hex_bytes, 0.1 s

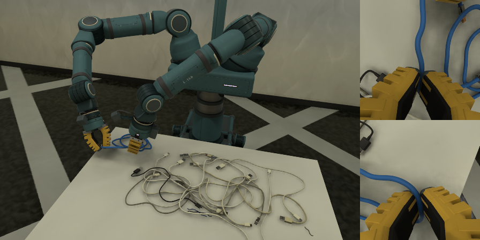R -252 571 718, 35 82 -45, -93 25 -27, 3. L -133 549 692, -29 96 2, 14 2 99, 0. Camera 611, 2 53 85, 100 -3 0

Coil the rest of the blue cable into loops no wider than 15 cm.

83C82E8048157DB7E1F718047F7800800800800FF8
